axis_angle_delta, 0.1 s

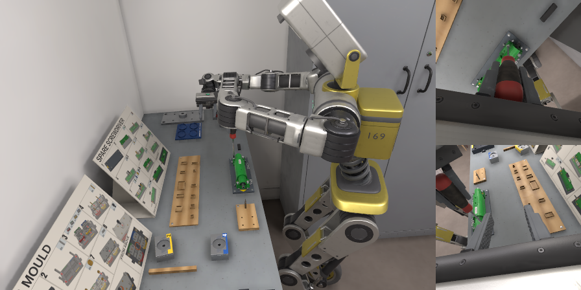R 544 -188 192, -21 86 -47, 97 24 0, 50. L 417 -130 175, 0 0 -100, -73 -68 0, 29. Base. Camera 128 903 758, 28 -81 -52, -96 -29 -7

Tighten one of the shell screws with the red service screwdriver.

right position: 0.0 0.0 0.0
left position: -0.1 0.1 -0.3; rotation: 0.06 0.03 -1.00 0.6; gripper: 2.2
base: 0.0 0.0 0.0
